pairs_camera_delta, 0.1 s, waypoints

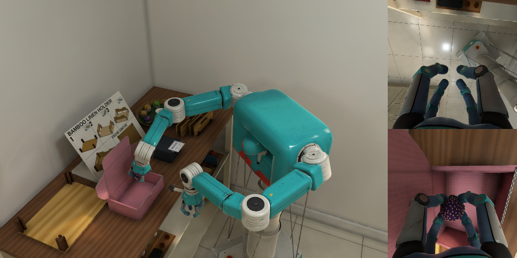R -253 208 1649, -24 55 80, 29 83 -48, 30, tips 0 -22 122, 21 0 122, 0 22 122, -21 0 122. L -5 340 1486, 2 80 60, -43 -54 73, 26, tips 0 20 123, 19 0 123, 0 -19 123, -19 0 123. Base. Camera 1261, -2 -80 -60

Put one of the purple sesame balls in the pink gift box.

R: position x=+0 y=+18 z=+26 rotation rx=-0.5 ry=+0.0 rz=-0.1 grip=-14 thumb thumb_x=+0 thumb_y=+3 thumb_z=-1 index index_x=-3 index_y=+0 index_z=-2 middle middle_x=+0 middle_y=-5 middle_z=-2 ring ring_x=+4 ring_y=+0 ring_z=-1 | L: position x=+0 y=+0 z=+0 grip=+1 thumb thumb_x=+0 thumb_y=+0 thumb_z=+1 index index_x=+1 index_y=+0 index_z=+0 middle middle_x=+0 middle_y=-1 middle_z=+0 ring ring_x=-1 ring_y=+0 ring_z=+0 | base forward=+1 left=+0 turn_left=+0.1
